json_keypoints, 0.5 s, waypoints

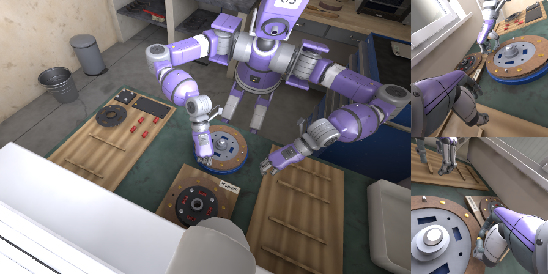R 571 -58 40, -2 -2 -100, 81 58 -3, 0, tips 18 35 106, 19 56 107, 6 45 66, -10 42 59. L 522 188 72, 0 0 -100, -69 72 0, 43, tips 14 -18 124, 23 -75 126, 6 -76 126, -10 -40 66. Base. Camera 960 51 730, -57 -17 -80, -39 92 7
{"right": {"points": [573.5, -55.9, 160.1, 562.5, -63.9, 40.5, 578.8, -52.3, 39.9], "thumb": [17.8, 35.2, 105.9], "index": [18.7, 55.7, 107.5], "middle": [6.4, 44.5, 66.0], "ring": [-9.9, 41.8, 59.2]}, "left": {"points": [521.6, 187.3, 192.5, 499.9, 210.3, 72.5, 543.3, 165.2, 72.4], "thumb": [14.4, -18.0, 124.3], "index": [23.3, -75.4, 125.6], "middle": [6.3, -75.9, 125.7], "ring": [-10.1, -40.3, 66.0]}, "base": [0.0, 0.0, 0.000]}

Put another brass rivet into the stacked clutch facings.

{"right": {"points": [573.5, -55.7, 158.7, 562.4, -63.9, 39.0, 579.1, -51.9, 38.4], "thumb": [17.8, 34.2, 105.9], "index": [18.7, 56.7, 107.5], "middle": [6.3, 44.5, 65.9], "ring": [-9.9, 41.5, 59.4]}, "left": {"points": [521.7, 187.5, 192.4, 499.8, 210.7, 72.5, 543.6, 165.2, 72.4], "thumb": [14.5, -18.3, 124.3], "index": [23.3, -76.0, 125.6], "ring": [-10.1, -40.3, 66.1]}, "base": [-0.1, 0.0, 0.000]}
